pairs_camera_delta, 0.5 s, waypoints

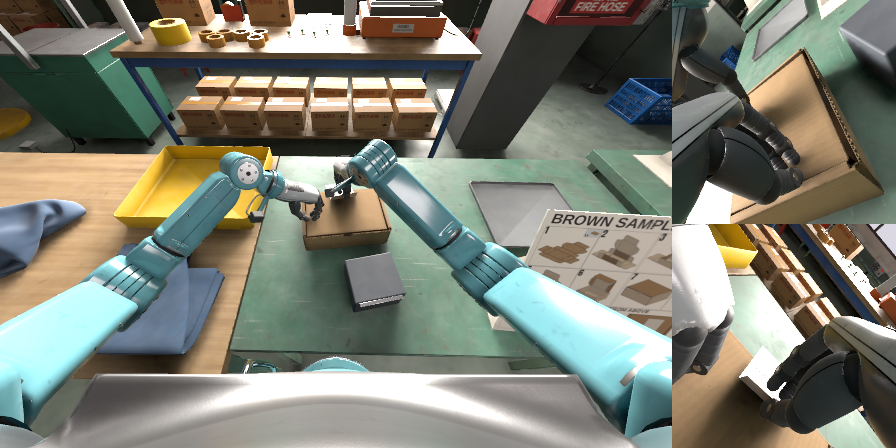R 19 -90 630, -2 52 85, -30 -82 49, 9, tips 15 31 124, 21 55 125, 4 54 125. L -72 -19 613, 7 56 83, -94 31 -14, 3, tips 15 -39 123, 21 -57 125, 4 -56 124. Base. Head 0 54. Camera 1377, 0 -58 -81

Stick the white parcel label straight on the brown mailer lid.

R: position x=+0 y=+0 z=+0 grip=-9 thumb thumb_x=+4 thumb_y=+37 thumb_z=-18 index index_x=-2 index_y=-24 index_z=-13 middle middle_x=+1 middle_y=-12 middle_z=-7 | L: position x=-2 y=+4 z=+4 rotation rx=-0.4 ry=-0.2 rz=+0.1 grip=-3 thumb thumb_x=+1 thumb_y=-9 thumb_z=-3 index index_x=+0 index_y=+6 index_z=-2 middle middle_x=+0 middle_y=+3 middle_z=-1 | base forward=+0 left=+0 turn_left=+0.0 | head pan=-0.1 tilt=-0.1
